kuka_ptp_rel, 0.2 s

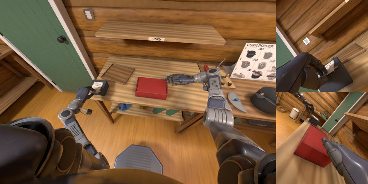R joints 25 59 -18 30 71 -93 -95, 610 -224 78, 5 31 -95, 17 93 32, 28, tips 56 104 75, 26 140 101, 4 153 102, -18 145 97, -40 123 85. L joints 19 -3 32 98 76 -53 -76, 470 402 84, 70 0 -72, -72 1 -70, 4, tips 15 -36 125, 24 -55 126, 7 -56 126, -10 -40 66, -22 -39 60. Torso joints 584. Base. Head 8 53. Camera 106 10 636, 59 8 -80, 14 -99 0

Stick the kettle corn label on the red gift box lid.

R: GRIP(28.3)
L: GRIP(0.0)
L: SET_thumb({thumb_x 0.5, thumb_y -3.1, thumb_z -0.9})
L: SET_index({index_x -0.1, index_y 1.2, index_z -0.6})
L: SET_middle({middle_x 0.0, middle_y 1.2, middle_z -0.8})
L: SET_ring({ring_x 0.0, ring_y 0.0, ring_z -1.6})
L: SET_little({little_x 0.8, little_y 0.1, little_z -2.9})
